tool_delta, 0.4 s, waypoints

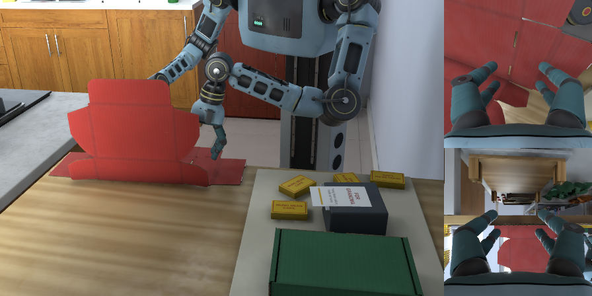R -261 613 1307, -13 53 -84, 99 0 -16, 63, tips 18 -40 131, 19 39 131, -19 39 131, -19 -39 131. L -78 550 1124, -27 96 -5, 96 27 6, 64, tips 18 40 131, 19 -40 131, -19 -40 131, -19 40 131. Base. Camera 616, -2 44 90, 100 3 0

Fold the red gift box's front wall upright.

R494500509500500500501t500500500i500501500m500501500r500499500 L502425544475484528501t500500500i500500500m500500500r500500500 B500500500
